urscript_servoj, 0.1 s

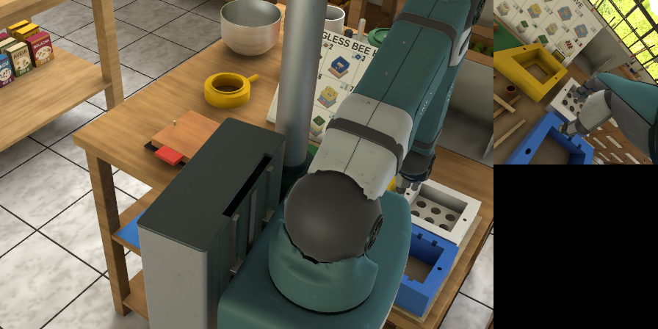R joints -84 56 114 -28 1, 103 519 159, -1 2 -100, 12 99 2, 62, tips 15 8 125, 21 85 126, 4 85 125. Torso joints 928. Base. Camera 166 -493 1053, -31 69 -66, 90 43 4
servoj([-1.4609, 0.9840, 1.9827, -0.4921, 0.0146])
rq_move(91)
set_thumb([0.015, 0.008, 0.125])
set_index([0.021, 0.085, 0.126])
set_middle([0.004, 0.085, 0.125])
set_torso([0.928])
set_base([0.000, 0.000, 0.0000])

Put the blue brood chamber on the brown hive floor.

servoj([-1.4671, 0.9816, 1.9859, -0.4935, 0.0173])
rq_move(90)
set_middle([0.004, 0.086, 0.125])
set_base([0.021, 0.000, -0.0385])
